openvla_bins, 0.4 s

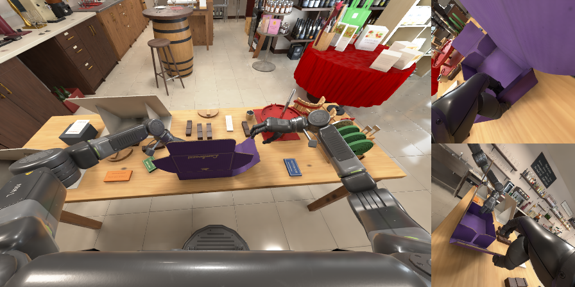R 195 -22 644, -47 47 75, -86 -43 -26, 52, tips 15 13 124, 24 80 126, 6 81 125, -10 40 66, -22 39 59. L -174 79 726, -12 60 79, -99 -14 -4, 3, tips 18 -35 124, 22 -54 124, 8 -53 123, -10 -44 55, -22 -42 51. Base. Head 0 52. Camera 1464, 0 -62 -78

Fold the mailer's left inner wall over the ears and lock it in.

148 159 169 136 106 153 118 128 130 128 128 128 128 128 127 128 128 128 129 128 128 128 128 128 128 128 128 128 1 128 128 128 128 128 128 128 128 128 128 128 128 128 128 128 128 128 128 128 128
